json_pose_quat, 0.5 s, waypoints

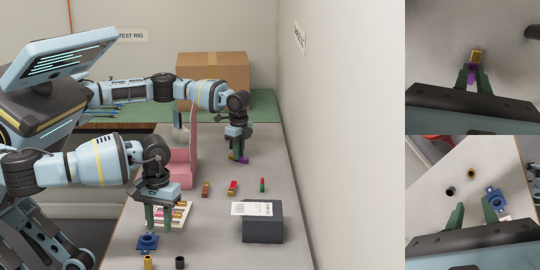R 642 -243 99, 0 0 -100, -100 4 0, 38. L 648 423 24, -1 0 -100, 32 95 0, 18. Base. Camera 1192 -1338 818, -34 87 -36, 93 35 -2
{"right": {"position": [0.642, -0.243, 0.099], "rotation": [0.001, -0.692, 0.721, 0.000], "gripper": 0.038}, "left": {"position": [0.648, 0.423, 0.024], "rotation": [0.004, -0.162, -0.987, 0.002], "gripper": 0.018}, "base": [0.000, 0.000, 0.000]}

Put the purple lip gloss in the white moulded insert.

{"right": {"rotation": [0.001, -0.691, 0.723, 0.000]}, "left": {"position": [0.633, 0.390, 0.085], "rotation": [0.008, -0.285, -0.959, 0.001], "gripper": 0.014}}
